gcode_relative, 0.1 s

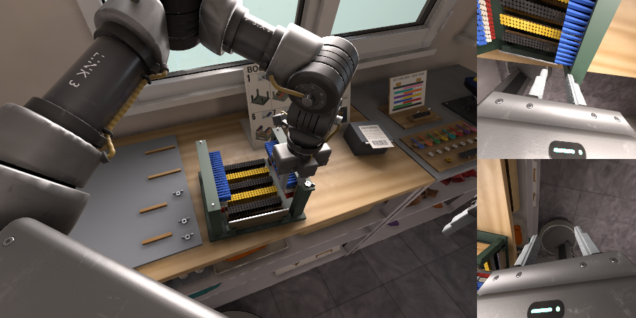R 421 -305 225, 0 0 -100, -44 -90 0, 68. L 464 30 182, 0 0 -100, 60 -80 0, 36. Base. Camera 121 30 631, 61 25 -76, 38 -93 0

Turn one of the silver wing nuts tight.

T2 G91 G1 X6.9 Y-4.6 Z-0.2 A-0.2 B-0.1 C2.6 S36.0
